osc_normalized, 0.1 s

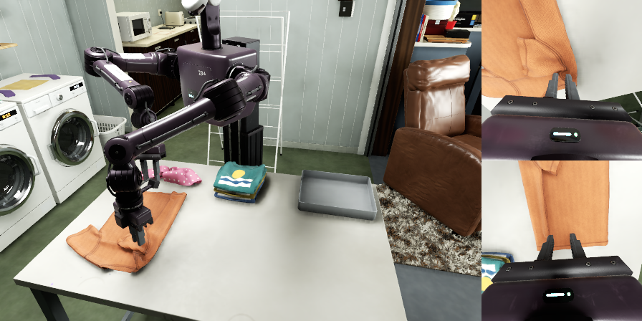R 418 44 907, 17 21 -96, 50 -86 -10, 32. L 596 233 868, 2 0 -100, -8 100 0, 14. Base. Camera 876 901 1513, -63 -59 -51, -67 74 -1

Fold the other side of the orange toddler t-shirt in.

[0.018, -0.026, 0.000, 0.000, 0.000, 0.000, 0.42, 0.018, -0.054, 0.024, 0.003, -0.023, -0.012, 0.63, 0.000, 0.000, 0.000]
